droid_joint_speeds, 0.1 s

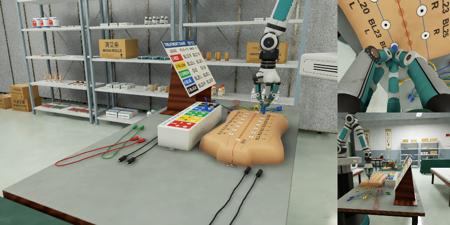R joints -44 24 138 -1 17 74, 309 237 114, 1 0 -100, 87 -49 1, 7, tips 0 -11 147, 5 -1 146, 8 8 148, -7 9 148, -6 -2 148. Torso joints 767. Base. Camera -628 981 395, 91 -31 -27, -32 -95 -1

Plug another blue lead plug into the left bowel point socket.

[0.00, 0.14, -0.05, 0.00, -0.09, -0.01, 1.00, 0.000, 0.000, 0.000, 0.000, 0.000, 0.000, 0.000, 0.000, 0.000, 0.000, 0.000, 0.000, 0.000, 0.000, 0.000, 0.000, 0.000, 0.000, 0.00]
